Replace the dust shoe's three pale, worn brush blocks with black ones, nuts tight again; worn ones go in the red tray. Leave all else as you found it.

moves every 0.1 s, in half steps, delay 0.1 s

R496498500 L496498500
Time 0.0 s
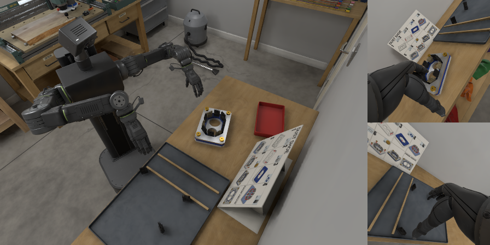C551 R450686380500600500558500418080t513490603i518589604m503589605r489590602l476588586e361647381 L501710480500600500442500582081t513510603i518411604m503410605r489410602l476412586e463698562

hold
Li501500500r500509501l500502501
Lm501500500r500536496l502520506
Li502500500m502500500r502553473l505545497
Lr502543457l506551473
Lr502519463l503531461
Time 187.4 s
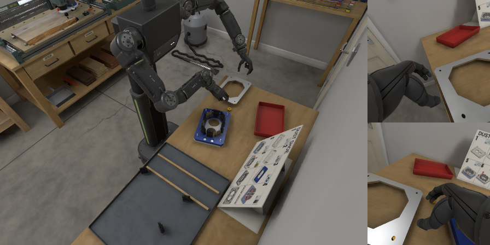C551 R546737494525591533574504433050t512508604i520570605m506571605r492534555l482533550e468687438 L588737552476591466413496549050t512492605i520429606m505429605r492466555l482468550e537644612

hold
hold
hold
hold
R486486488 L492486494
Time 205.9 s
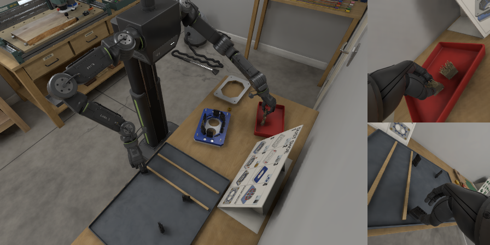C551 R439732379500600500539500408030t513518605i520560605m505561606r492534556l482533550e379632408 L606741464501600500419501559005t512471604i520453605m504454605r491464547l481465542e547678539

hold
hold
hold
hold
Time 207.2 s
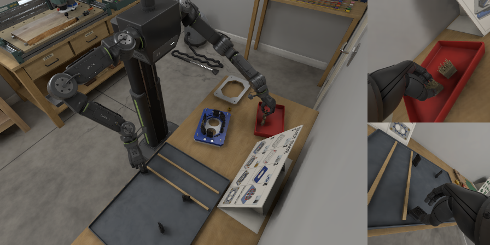C551 R439732379500600500539500408030t513518605i520560605m505561606r492534556l482533550e380632408 L606742464501600500419501559013t512475605i520449605m505450605r491464547l481465543e548678540

L500456502r500501506l501502505
L500450504m501495500r500501504l500501502
L494452508500502500500t501500500i500499500m501499500r500500503l501502503
L482462520500506500500r500500502l501501502
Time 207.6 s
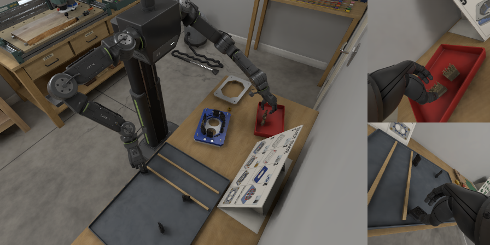C551 R439732379500600500539500408030t513518605i520560605m505561606r492534556l482533550e379632408 L606735464501600500419501559032t512483605i520439605m505439606r491466553l482467547e549676543

L469470539500512500500
L451474557500520500500l500500501
L433470575500526502500r500500501l500500501
L418464594500532502500
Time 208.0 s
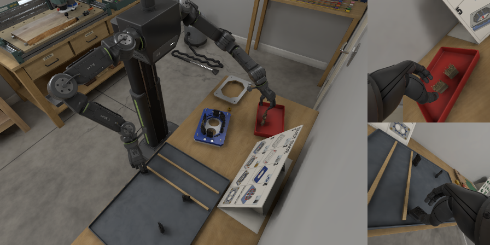C551 R439732379500600500539500408030t513518605i520560605m505561606r492534556l482533550e379632408 L601730469502600500423501564031t513482605i520439605m506439605r491466554l482468549e550677555

L408460606500536502500e499470646
L402458612500540502500r500501501
L398458612500542504500
L398458612502542504500
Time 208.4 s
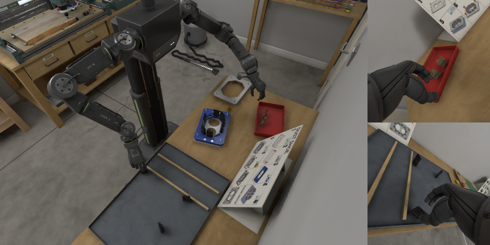C551 R439732379500600500539500408030t513518605i520560605m505561606r492534556l482533550e379632408 L588724485502600499436502577030t513482605i520439605m506439605r491466555l482468550e549672577

L404460606502538504500
L414464594502534504500
L427470577500528504500
L445478559500522504500
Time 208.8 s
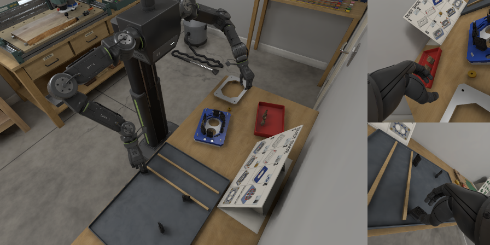C551 R439732379500600500539500408030t513518605i520560605m505561606r492534556l482533550e380632408 L574718500501600500452501588030t513482605i520439605m506439605r491467556l482468550e546661595

L463486541
L478492522500508502500
L490496510
hold
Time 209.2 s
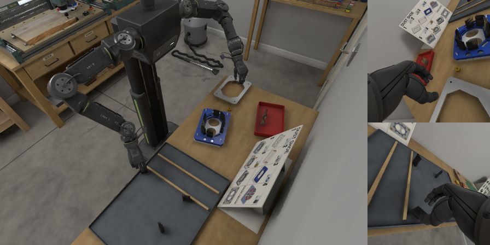C551 R439732379500600500539500408030t513518605i520560605m505561606r492534556l482533550e380632408 L568716506500600500459501591030t513482605i520439605m506439605r491467556l482468550e545656600

hold
hold
R500512502498502498500
R500526502
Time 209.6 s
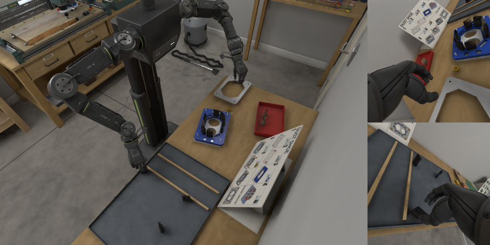C551 R439732379500600500539500408030t513518605i520560605m505561606r492534556l482533550e380633408 L568716506500600500460500592030t513482605i520439605m506439605r491467556l482468550e545656600

R502540500500504500500
R502544500500504500500
R502544500500504500500
R502540500t500504500i500498501m500497500
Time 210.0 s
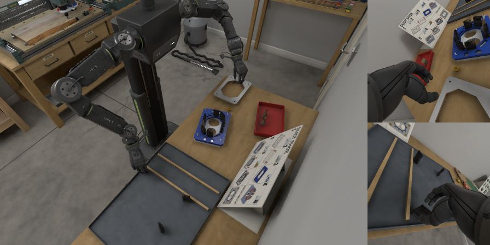C551 R440739378500600500537500407030t513518605i520560605m505561606r492534556l482533550e384636405 L568716506500600500460500592030t513482605i520439605m506439605r491467556l482468550e545656600

R500530502t500506500i500496501m500494500
R500516502500502500500t500506500i500495500
Rt500505500i500493500m500494500
Rt500505500i500493500m500494500
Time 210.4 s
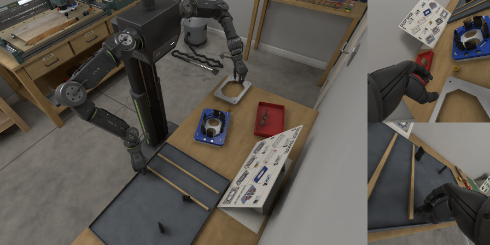C551 R440742378500600500536500407018t513524605i520555606m505554606r492534556l482533550e386638404 L568716506500600500460500592030t513482605i520439605m506439605r491467556l482468550e545656600

R498500502t500505500i500493500m500494500
Rt500505500i500493500m500494500
Rt500505500i500493500m500494500
Rt500501499i500494499m500494499
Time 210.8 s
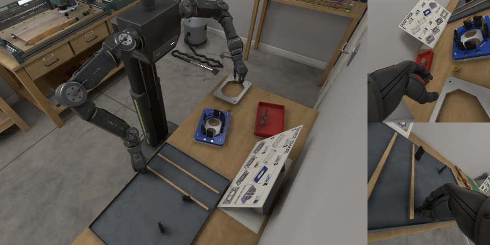C551 R440742378500600500536500407007t513528605i520547607m505548606r492534556l482533550e387638404 L568716506500600500460500592030t513482605i520439605m506439605r491467556l482468550e545656600

Rt500506498i499496498m500498498
Rt501512496i499496498m499497498r500500498l500500498
R500492500t501514496i499497498l501500498
R500486502i499495498m500496498r500500497
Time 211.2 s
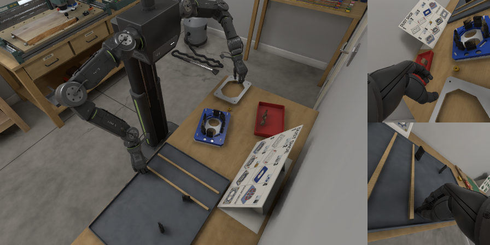C551 R440742378500600500536500407005t513529605i521547606m505547606r492534554l482533549e386638404 L568716506500600500460500592030t513482605i520439605m506439605r491467556l482468550e545656600

R500480502t501510497l501500498
R498476502i498494498m500495497r500500498
R498464502
R498452500r500500498l500500498
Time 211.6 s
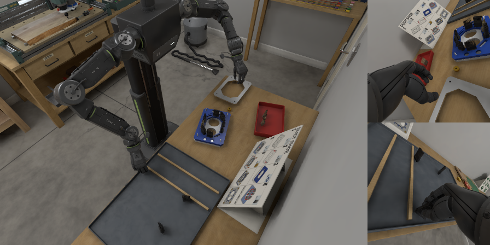C551 R440739379500600500536500407005t513529605i520547606m506547605r492534552l483533547e384636405 L568716506500600500460500592030t513482605i520439605m506439605r491467556l482468550e545656600

R500444502
R498446502
R498460502t502510497r500500498l500500498
hold
